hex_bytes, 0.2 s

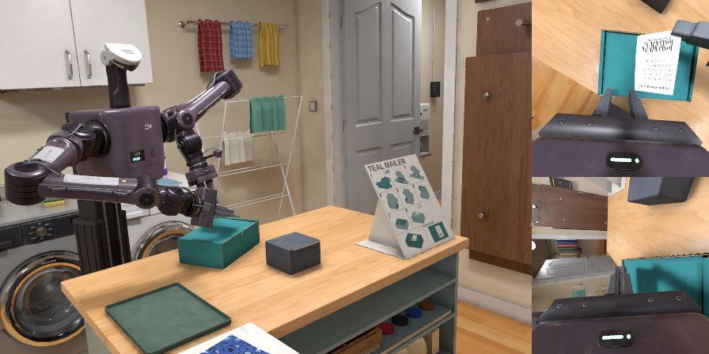R -133 371 1328, 69 38 62, -17 91 -36, 0. L -200 368 1462, 30 94 -15, -44 0 -90, 30. Base. Camera 1366, -1 20 98, 100 5 0

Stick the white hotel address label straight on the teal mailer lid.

7E39038667E57F9805FFF88E9E58B7800800800BAA800800800
